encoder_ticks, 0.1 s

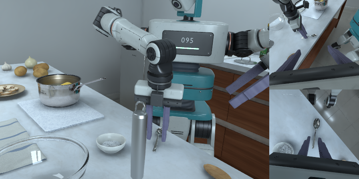R joints 108 10 -118 62 -57 83 -131, 534 -83 930, -14 1 -99, 9 100 0, 32. L joints 122 45 -123 85 -25 68 -75, 493 125 1060, -8 -69 -72, -99 11 0, 114. Torso joints 331. Camera 1238 -60 1294, -94 -13 -30, -15 99 4
3274,2165,706,2754,1404,2993,553,32,3441,2561,652,3020,1767,2816,1198,114,331

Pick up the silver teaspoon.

3269,2164,705,2755,1402,2989,554,32,3441,2561,652,3020,1767,2816,1198,114,331
